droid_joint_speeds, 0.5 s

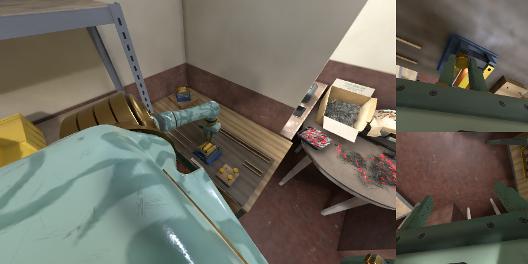R joints 78 47 -94 118 106 -100 103, 371 -187 1086, 0 -1 -100, 0 100 -1, 110. L joints 12 47 -12 79 80 -102 -120, 380 486 926, -1 0 -100, 47 -88 0, 24. Torso joints 511. Base. Head 60 48. Camera 63 68 1547, 34 58 -74, 86 -51 0

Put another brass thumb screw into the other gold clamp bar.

[0.00, 0.00, 0.00, 0.00, 0.00, 0.00, 0.00, 0.00, -0.01, 0.03, 0.01, 0.06, 0.05, -0.05, 0.05, 0.66, 0.000, 0.000, 0.000, 0.000, 0.00, 0.00]
